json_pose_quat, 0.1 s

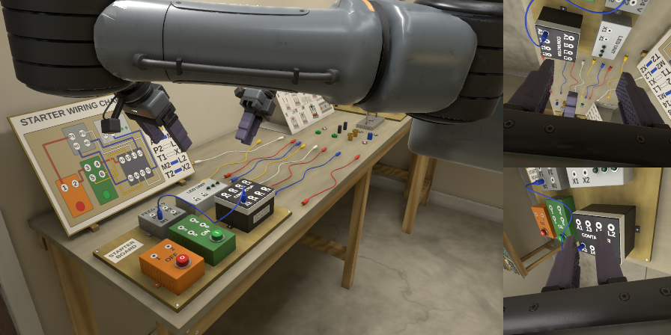R 527 -61 1014, -1 64 -77, 2 -77 -64, 22. L 539 177 1079, -2 -50 -86, 100 0 -3, 75. Base. Camera -19 642 1353, 54 -72 -43, -80 -60 0
{"right": {"position": [0.527, -0.061, 1.014], "rotation": [0.340, -0.940, -0.012, 0.003], "gripper": 0.022}, "left": {"position": [0.539, 0.177, 1.079], "rotation": [0.175, 0.679, 0.687, -0.192], "gripper": 0.075}, "base": [0.000, 0.000, 0.000]}

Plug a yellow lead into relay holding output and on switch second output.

{"right": {"position": [0.547, -0.082, 0.996], "rotation": [0.353, -0.917, -0.174, -0.059]}, "left": {"position": [0.517, 0.149, 1.080], "rotation": [0.179, 0.680, 0.686, -0.190], "gripper": 0.078}}
